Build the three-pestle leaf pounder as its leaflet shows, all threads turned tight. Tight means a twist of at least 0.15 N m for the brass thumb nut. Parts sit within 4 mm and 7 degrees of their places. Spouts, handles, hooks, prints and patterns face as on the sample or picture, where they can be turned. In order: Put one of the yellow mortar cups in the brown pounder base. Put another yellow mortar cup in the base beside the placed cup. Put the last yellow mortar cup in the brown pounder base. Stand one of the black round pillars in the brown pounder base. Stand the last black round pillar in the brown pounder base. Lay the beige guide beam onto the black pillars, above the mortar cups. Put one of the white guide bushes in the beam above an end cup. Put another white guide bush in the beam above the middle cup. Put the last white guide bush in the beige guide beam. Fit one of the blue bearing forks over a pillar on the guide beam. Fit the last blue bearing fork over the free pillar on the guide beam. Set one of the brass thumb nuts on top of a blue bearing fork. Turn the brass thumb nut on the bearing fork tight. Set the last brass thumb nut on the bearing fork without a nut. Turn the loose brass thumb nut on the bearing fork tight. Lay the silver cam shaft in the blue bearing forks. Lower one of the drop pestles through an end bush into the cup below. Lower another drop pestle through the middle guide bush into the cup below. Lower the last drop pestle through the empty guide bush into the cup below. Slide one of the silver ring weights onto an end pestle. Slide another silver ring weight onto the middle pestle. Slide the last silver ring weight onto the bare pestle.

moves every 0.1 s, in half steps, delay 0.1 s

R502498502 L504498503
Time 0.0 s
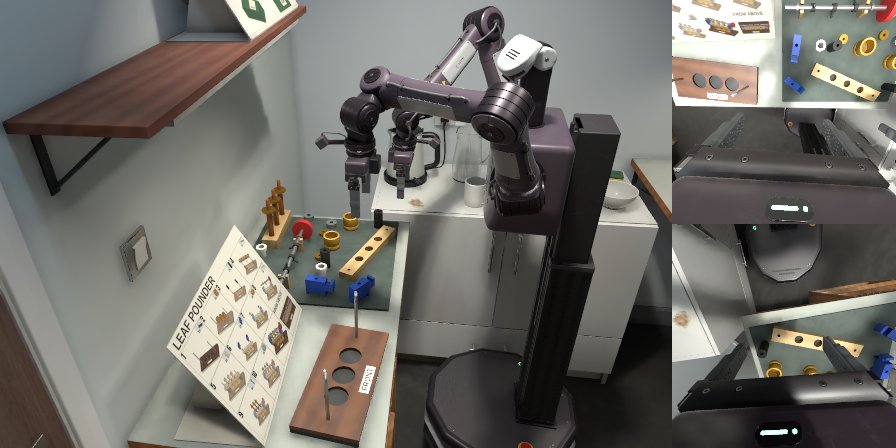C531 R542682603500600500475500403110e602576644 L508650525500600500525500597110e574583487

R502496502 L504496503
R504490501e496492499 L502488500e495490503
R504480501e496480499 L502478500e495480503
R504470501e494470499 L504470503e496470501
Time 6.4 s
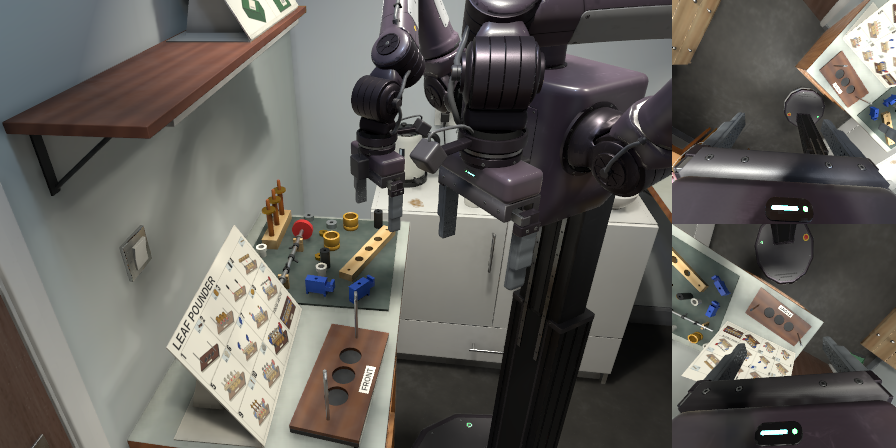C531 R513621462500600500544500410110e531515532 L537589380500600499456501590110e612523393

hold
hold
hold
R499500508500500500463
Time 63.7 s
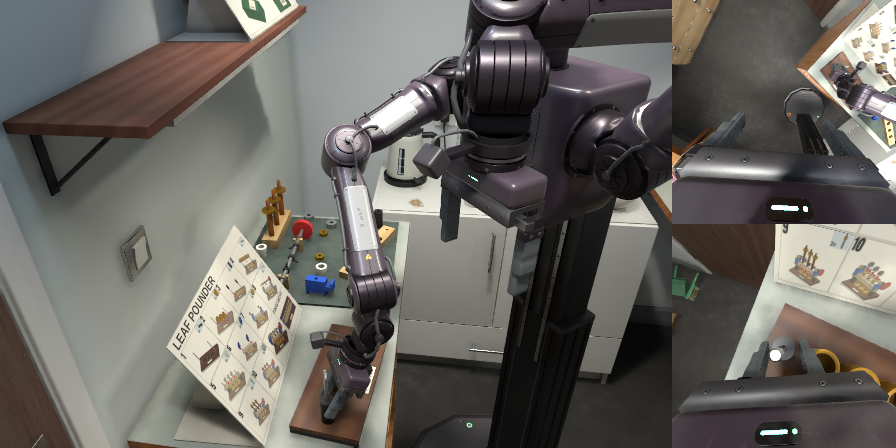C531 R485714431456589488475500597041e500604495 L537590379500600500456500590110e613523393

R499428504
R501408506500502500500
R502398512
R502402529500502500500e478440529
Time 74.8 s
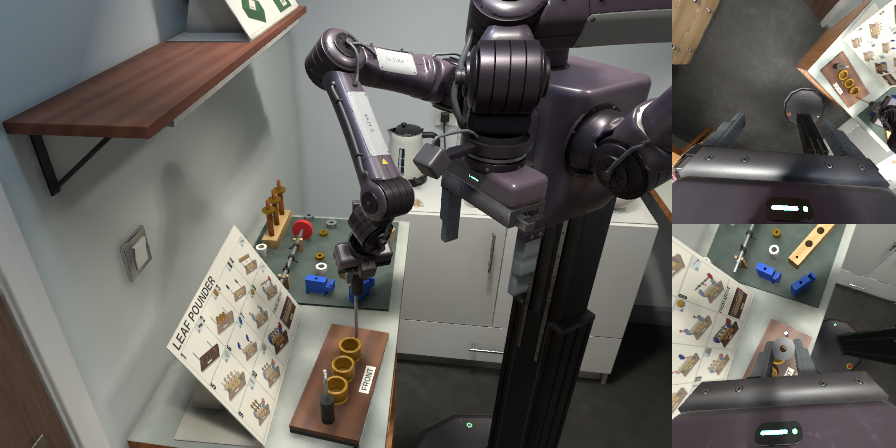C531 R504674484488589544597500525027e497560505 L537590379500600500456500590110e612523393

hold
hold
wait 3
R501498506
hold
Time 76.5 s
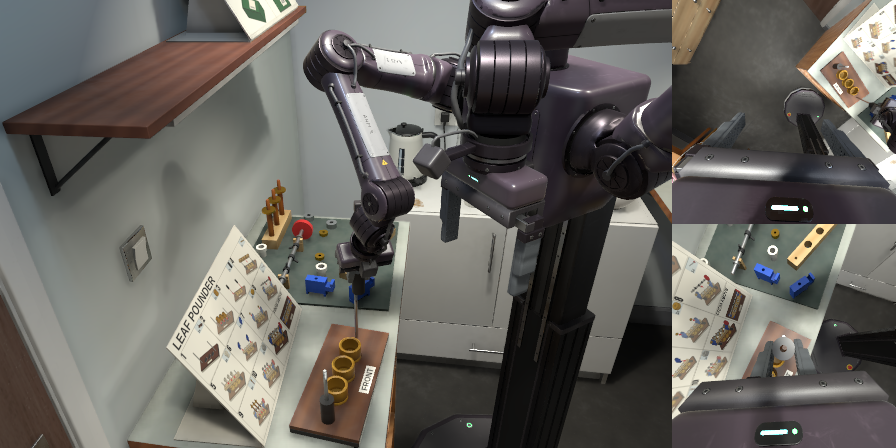C531 R504676487488589544597501525027e496561505 L537590379500600500456500590110e613523393

R496516526
R498518512
R501516504
R502514502
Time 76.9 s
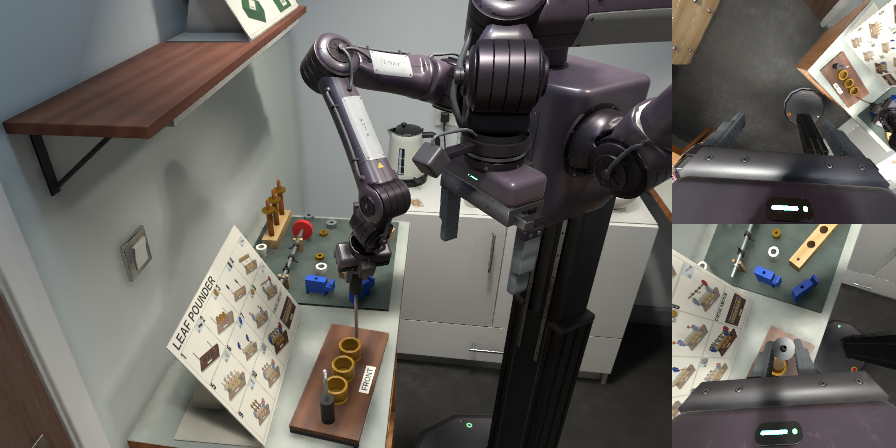C531 R503680491486589543597503525027e494563508 L537590379500600500456500590110e613523393

R502514500
R504518503
R503520505
R503518505
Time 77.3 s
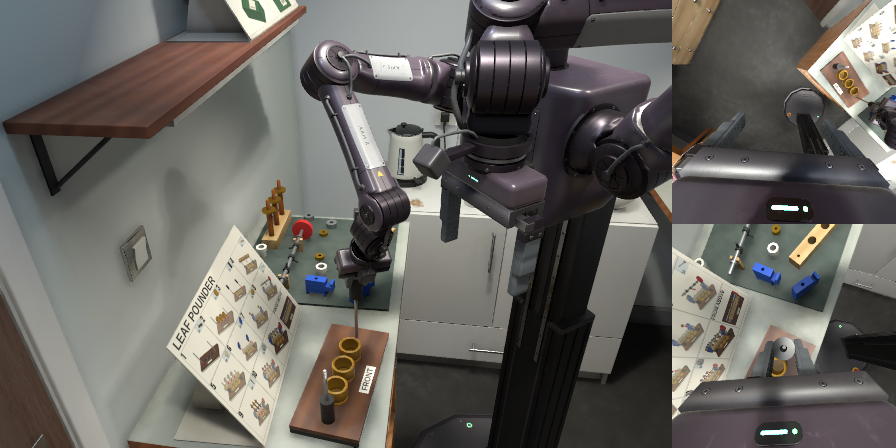C531 R503683491486589543597504525027e494566506 L537590379500600500456500590110e613523393

R504514503
R504510503
R504506503e503502492
hold
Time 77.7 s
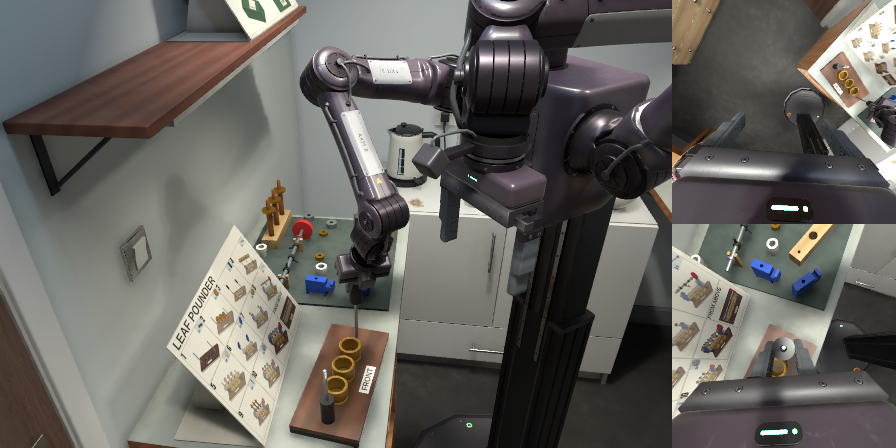C531 R503686491486589543597504525027e494568505 L537590379500600500456500590110e613523393

hold
hold
R504508503500500498500
R504522503501500496500
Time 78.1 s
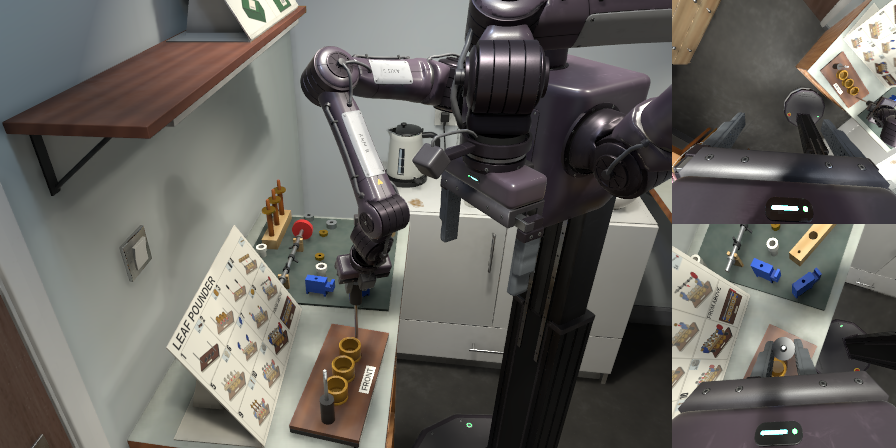C531 R503687491485589543597504525027e494568505 L537590379500600500456500590110e613523393

R503542505501500494500
R503560505e495560493
R504572503e492574497
R504574503e496578499 Le492498501
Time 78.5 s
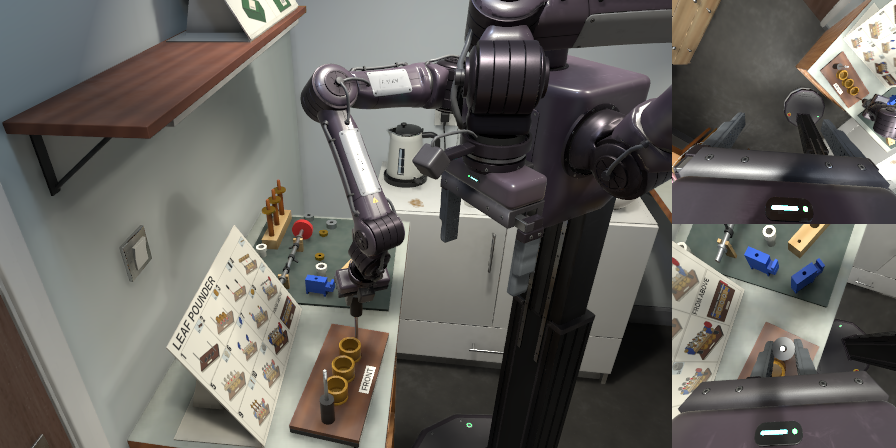C531 R503698491487589544597501525027e493576503 L537590379500600500456500590110e613523393

R502566502e500572500
R502556502e502558502
R502542502e504542501
R502530502e504532501
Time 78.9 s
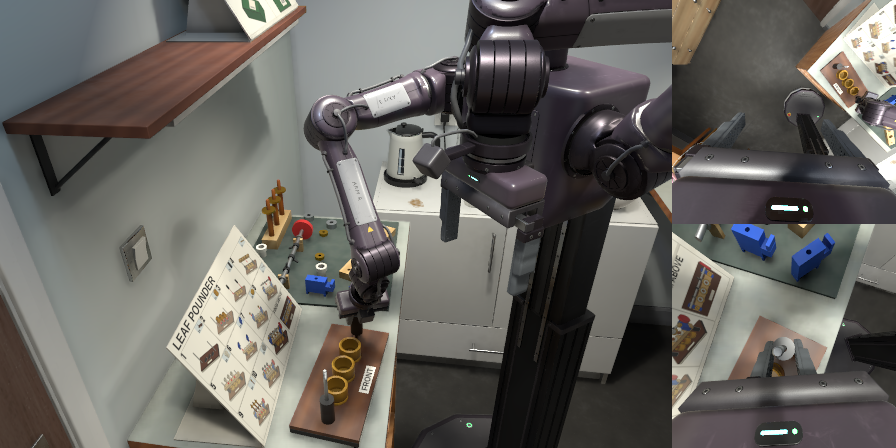C531 R503711491488589544597501525027e493591503 L537590379500600500456500590110e613523393

R502518502e501522504
R502512502e499520510
hold
hold
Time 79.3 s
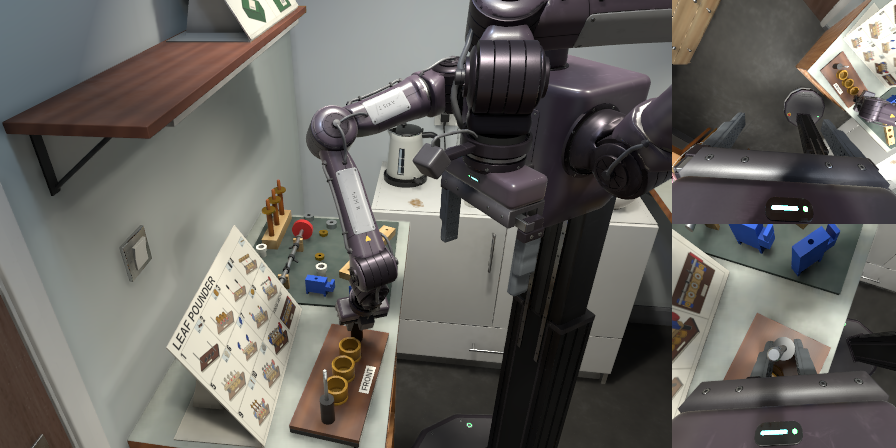C531 R503715491488589544597501525027e494596504 L537590379500600500456500590110e613523393

hold
hold
R501502504500500498514
hold
hold
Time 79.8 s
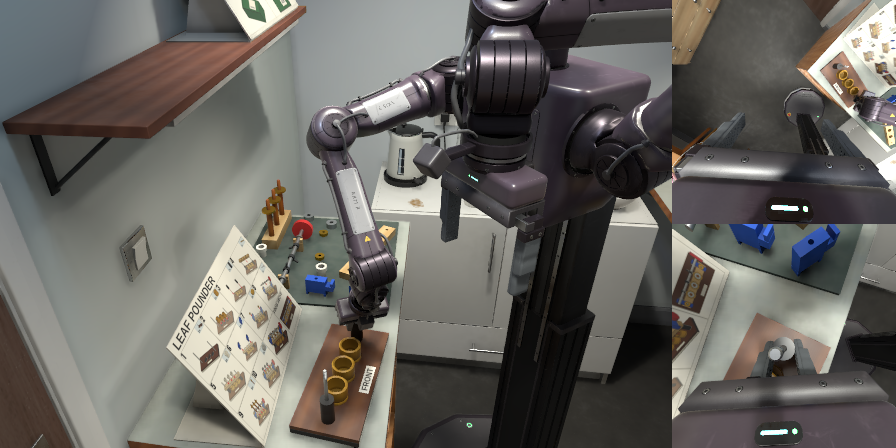C531 R502715491488589544597500525027e494597504 L537590379500600500456500590110e613523393

hold
hold
R500498502
hold
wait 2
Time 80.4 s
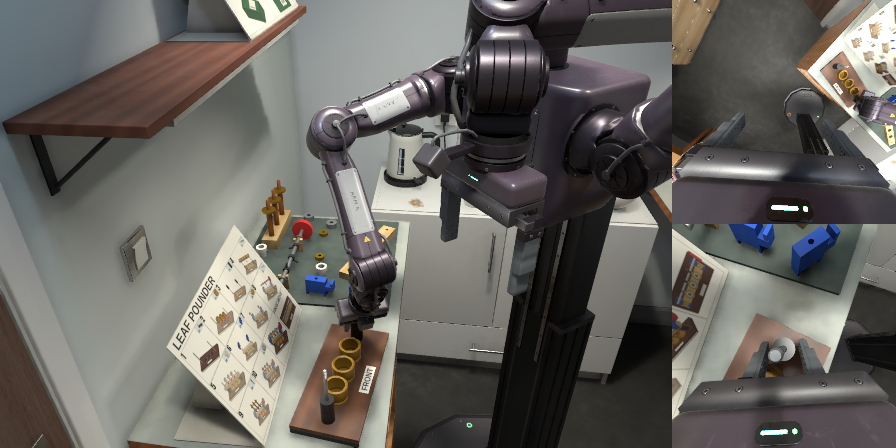C531 R502715491489589544597500525041e494597504 L537590379500600500456500590110e613523393

R502488502500500502524
R501474504
R501452506
R498436512498502500500
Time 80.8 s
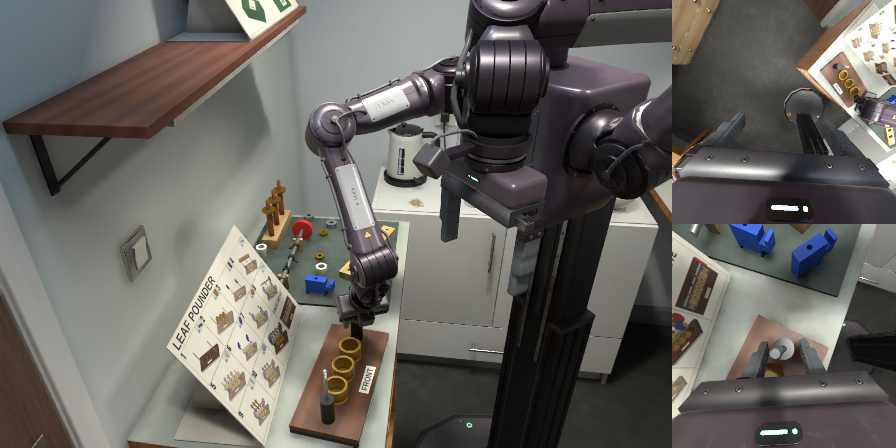C531 R503711491488589544597501525051e493595505 L537590379500600500456500590110e613523393

R494436544496508497500
R492446576492514497500
R491464596488520498500e472454615
R494482604486526498500e481474639
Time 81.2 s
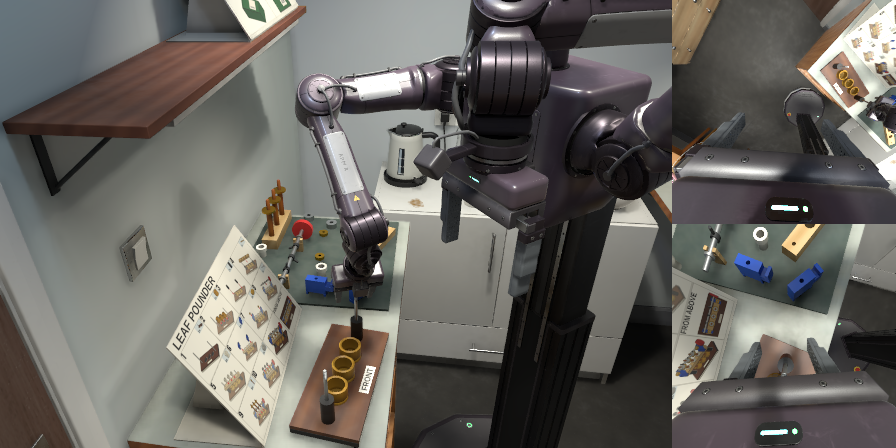C531 R501699502492591541598501518065e487585518 L537590379500600500456500590110e613523393

R500498605484528498500e497510667
R504510603484526498500e517524674
R506516604484526500500e543528673
R508518602486526502500e567534673
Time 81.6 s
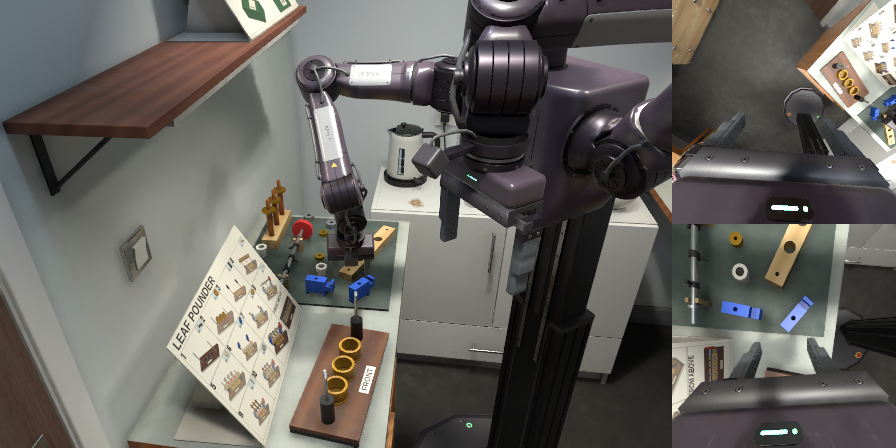C531 R501699525501595530600500498065e487584553 L537590379500600500456500590110e613523393

R515520601486526502500e593534664
R516520601486528502500e612522644
R520522604485528504500e621504619
R522522602485526506500
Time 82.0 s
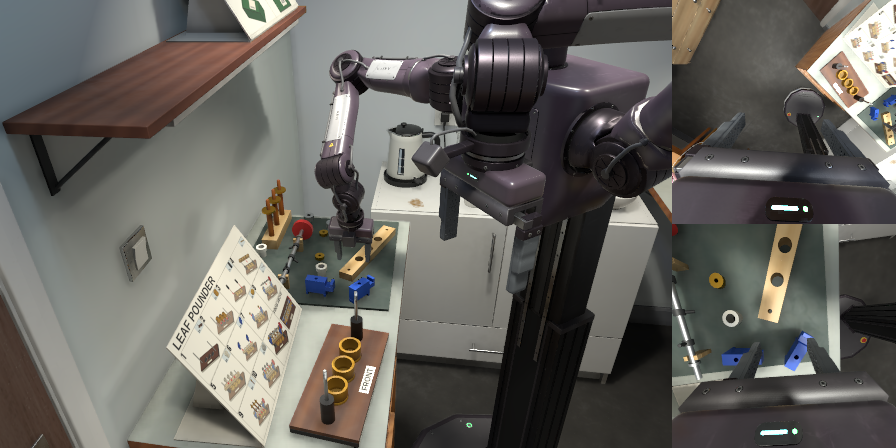C531 R503704547504598518597500477065e507590589 L537590380500600500456500590110e613523393

R525524596485526506500
R527526595487526504500
R528526589487524506500e577470531
R530524579489522507500e564466521
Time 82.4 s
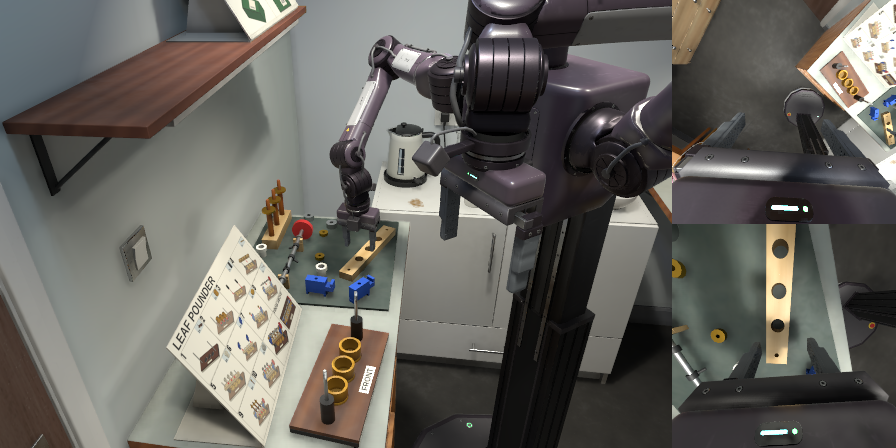C531 R509710568503600507591500458065e532586606 L537590380500600500456500590110e612523393

R527522566491516505500e541476512
R521520551493512505500e518484504
R517518535e496490497
R513518520e486500496
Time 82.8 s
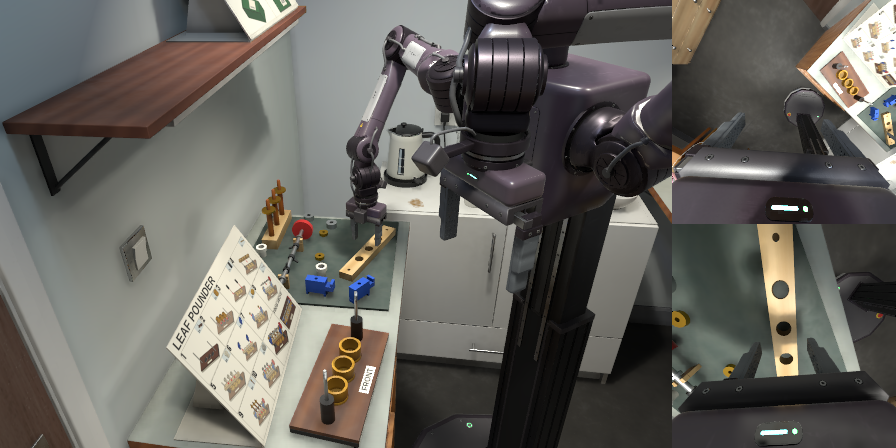C531 R514715582500600500586501448065e541580610 L537590380500600500456500590110e612522393

R507516509500502500500
R504510503
R504504501
R504500501
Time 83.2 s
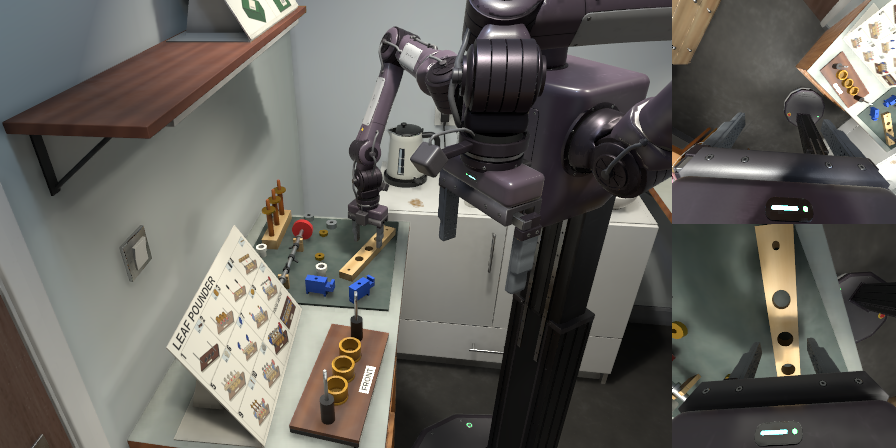C531 R515718584500600500585500448065e539581609 L537590380500600500456500590110e612523393

hold
hold
hold
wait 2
R503498496
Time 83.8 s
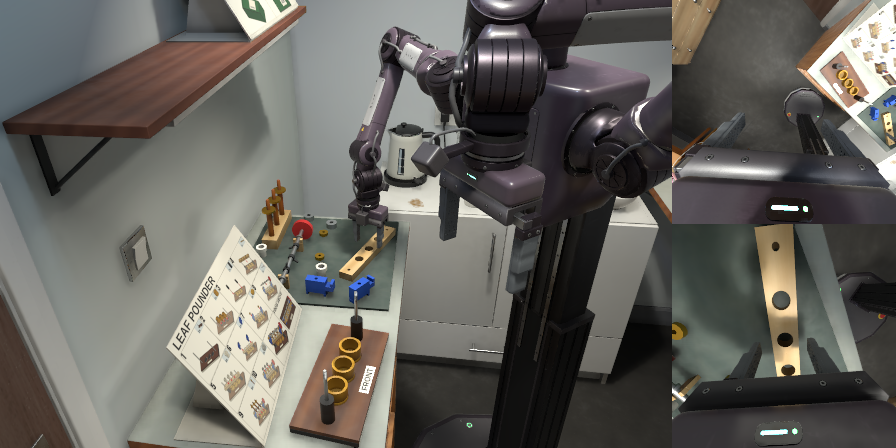C531 R515718584500600500585500448065e539581609 L537590380500600500456500590110e612523393

hold
R503498496
hold
hold
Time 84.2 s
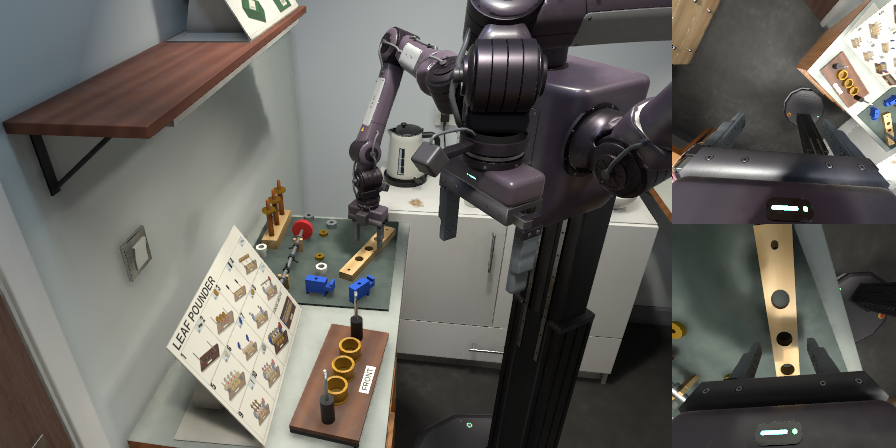C531 R515718584500600500585500448065e539581609 L537590380500600500456500590110e612523393

hold
R504506501
R504516501500498500500e479506493
R504526501e465512487
R504532501
